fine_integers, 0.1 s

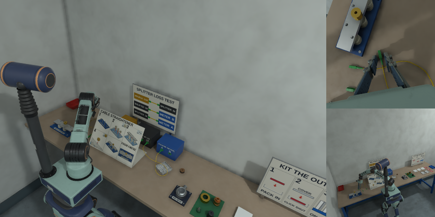R 469 494 824, -21 35 -91, 85 52 0, 26. Base. Camera -498 -798 1977, 74 41 -53, 52 -85 8
46856,49380,82445,-13466,-24082,-2937,2583,0,0,0

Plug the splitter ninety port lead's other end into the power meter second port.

46862,49382,82270,-13472,-24089,-2929,0,-4,-1,0
